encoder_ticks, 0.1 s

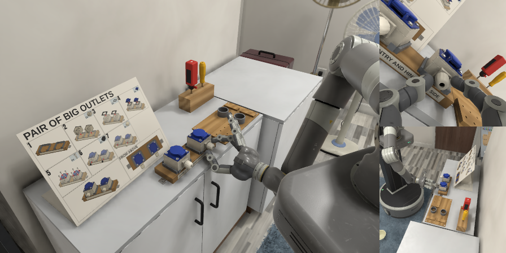R joints 36 91 16 114 -27 -107 53, 576 72 52, 88 48 1, 35 -66 67, 27, tips 0 -27 175, 30 124 157, 0 23 178, -30 125 157. Torso joints 779. Base. Camera -88 411 674, 76 -29 -58, -36 -93 -1
2460,3078,2227,3350,1737,836,2648,27,0,-27,175,30,124,157,0,23,178,-30,125,157,779,0,0,2048

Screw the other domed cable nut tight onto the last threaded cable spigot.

2438,3067,2212,3353,1757,820,2561,7,0,-23,175,30,125,157,0,18,178,-30,125,157,779,0,0,2048
